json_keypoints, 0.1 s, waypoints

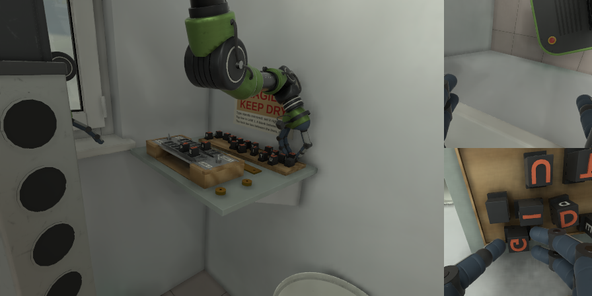R 519 -375 44, 14 -2 -99, 42 91 4, 27, tips 0 -22 145, 12 21 146, -12 22 146. L 154 193 52, 32 -11 -94, -88 32 -34, 126, tips 0 75 145, 12 -74 147, -12 -74 147. Base. Camera -312 -472 309, 87 37 -31, 41 -91 4
{"right": {"points": [501.5, -372.5, 162.3, 508.8, -396.0, 42.6, 528.2, -353.7, 44.5], "thumb": [0.0, -22.3, 145.0], "index": [11.5, 21.4, 146.4], "middle": [-11.5, 21.5, 146.3]}, "left": {"points": [115.2, 206.3, 164.7, 89.6, 216.3, 26.9, 218.4, 168.9, 76.9], "thumb": [0.0, 75.2, 145.4], "index": [11.5, -74.1, 146.5], "middle": [-11.5, -74.1, 146.5]}, "base": [0.0, 0.0, 0.000]}

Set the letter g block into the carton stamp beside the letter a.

{"right": {"points": [501.3, -372.6, 158.5, 509.0, -396.1, 38.7, 528.4, -353.7, 40.8], "thumb": [0.0, -22.6, 146.2], "index": [11.5, 21.6, 146.4], "middle": [-11.5, 20.9, 146.3]}, "left": {"points": [114.5, 206.6, 164.6, 88.9, 216.7, 26.9, 217.7, 169.3, 76.9]}, "base": [-0.1, -0.3, 0.000]}
